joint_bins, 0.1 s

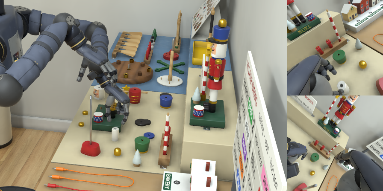R joints 92 61 -62 126 75 -97 60, 467 -234 299, 0 0 -100, 100 0 0, 96, tips 15 -12 123, 21 106 124, 4 106 125, -13 107 122, -28 104 102. L joints 82 11 -94 95 48 -64 84, 530 -121 89, -6 -23 -97, -97 25 0, 24, tips 15 -19 124, 15 -74 125, 7 -44 74, -10 -40 65, -22 -40 59. Torso joints 650. Base. Camera 668 -1728 953, -2 90 -42, 100 5 5

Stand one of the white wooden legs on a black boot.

128 128 128 128 128 128 128 255 128 128 128 128 128 128 128 128 128 128 128 128 128 128 128 128 128 128 128 128 128 128 65 128 128 128 128 128 128 128 128 128 128 128 128 128 128 128 128 128 128 128
